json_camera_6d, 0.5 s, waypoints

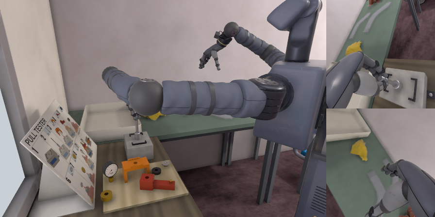R 262 -233 1118, 1 95 32, -70 -22 68, 96, tips 15 -12 123, 21 106 124, 4 106 125, -13 107 122, -28 104 102. L -123 36 888, 1 95 31, -56 26 -78, 2, tips 18 -39 124, 24 -56 126, 6 -55 125, -10 -41 57, -21 -41 52. Base. Camera 505, -1 -95 -32
{"right": {"position": [0.262, -0.233, 1.118], "rotation": [-0.713, 0.231, -0.662, -0.701, -0.221, 0.678], "gripper": 0.096, "thumb": [0.015, -0.012, 0.123], "index": [0.021, 0.106, 0.124], "middle": [0.004, 0.106, 0.125], "ring": [-0.013, 0.107, 0.122], "little": [-0.028, 0.104, 0.102]}, "left": {"position": [-0.123, 0.036, 0.888], "rotation": [0.827, 0.167, -0.537, -0.562, 0.265, -0.784], "gripper": 0.002, "thumb": [0.018, -0.039, 0.124], "index": [0.024, -0.056, 0.126], "middle": [0.006, -0.055, 0.125], "ring": [-0.010, -0.041, 0.057], "little": [-0.021, -0.041, 0.052]}, "base": [0.000, 0.000, 0.000]}

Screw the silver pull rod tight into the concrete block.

{"right": {"position": [0.262, -0.233, 1.118], "rotation": [-0.713, 0.231, -0.662, -0.701, -0.221, 0.678], "gripper": 0.096, "thumb": [0.015, -0.012, 0.123], "index": [0.021, 0.106, 0.124], "middle": [0.004, 0.106, 0.125], "ring": [-0.013, 0.107, 0.122], "little": [-0.028, 0.104, 0.102]}, "left": {"position": [-0.122, 0.035, 0.890], "rotation": [-0.010, 0.319, -0.948, -1.000, 0.005, 0.013], "gripper": 0.000, "thumb": [0.014, -0.053, 0.119], "index": [0.022, -0.047, 0.123], "middle": [0.006, -0.049, 0.122], "ring": [-0.010, -0.042, 0.056], "little": [-0.021, -0.041, 0.051]}, "base": [0.000, 0.000, 0.000]}
